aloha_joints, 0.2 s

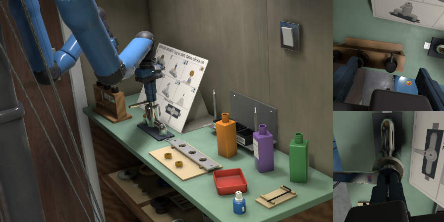R joints -39 24 75 0 -100 -55, 468 96 145, -1 -1 -100, 100 7 -1, 7. L joints 18 1 123 0 -109 -23, 442 333 238, 24 8 -97, -7 -99 -10, 94. Torso joints 785. Base. Camera -452 -1584 801, 47 81 -35, 84 -54 -10
[0.318, 0.012, 2.152, 0.002, -1.911, -0.401, 1.00, -0.676, 0.420, 1.313, 0.000, -1.743, -0.965, 0.08, 0.785, 0.000, 0.000, 0.000]

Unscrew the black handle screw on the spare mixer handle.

[0.319, 0.013, 2.150, 0.002, -1.911, -0.403, 1.00, -0.680, 0.420, 1.312, 0.001, -1.735, -1.442, 0.00, 0.785, 0.000, 0.000, 0.000]
